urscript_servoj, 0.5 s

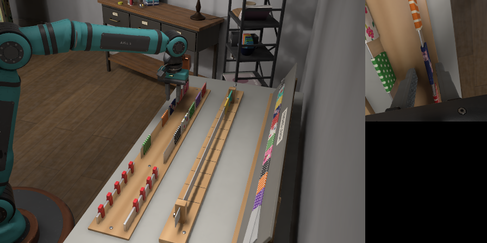R joints -62 12 91 0 78 -47, 392 631 67, 0 0 -100, -95 -33 0, 30. Camera 1203 -444 799, -49 69 -53, 81 59 2
servoj([-1.0897, 0.2037, 1.5800, -0.0054, 1.3541, -0.8127])
rq_move(186)

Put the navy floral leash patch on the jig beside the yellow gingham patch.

servoj([-1.0909, 0.2067, 1.6264, -0.0025, 1.3060, -0.8121])
